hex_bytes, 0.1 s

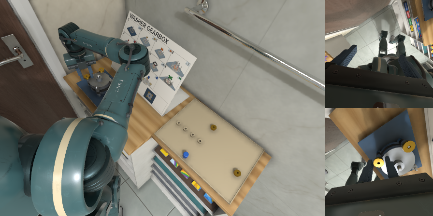R -300 592 573, 0 100 -2, 90 0 44, 32. L -593 226 286, 0 100 0, 100 0 2, 110. Base. Camera 679, 6 82 57, 100 -8 0

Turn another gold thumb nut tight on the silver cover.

800800800800800800E1D800800800800800800000800800800
